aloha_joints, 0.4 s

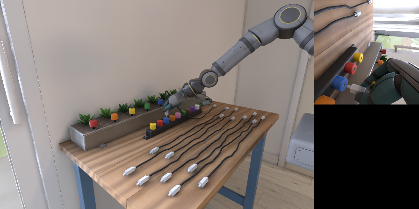R joints 13 47 33 97 -36 -9 -57, 617 185 90, 70 -12 -70, 17 99 0, 4, tips 13 27 104, 13 49 105, 6 38 52. Torso joints 546. Base. Camera 128 773 354, 65 -70 -30, -73 -68 -1
[0.223, 0.815, 0.584, 1.699, -0.634, -0.164, -0.992, 0.05, 0.013, 0.027, 0.104, 0.013, 0.049, 0.105, 0.006, 0.038, 0.052, 0.546, 0.000, 0.000, 0.000]

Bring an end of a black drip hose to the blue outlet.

[0.209, 0.829, 0.568, 1.695, -0.627, -0.186, -0.997, 0.00, 0.015, 0.038, 0.100, 0.014, 0.039, 0.102, 0.006, 0.038, 0.052, 0.546, 0.000, 0.000, 0.000]
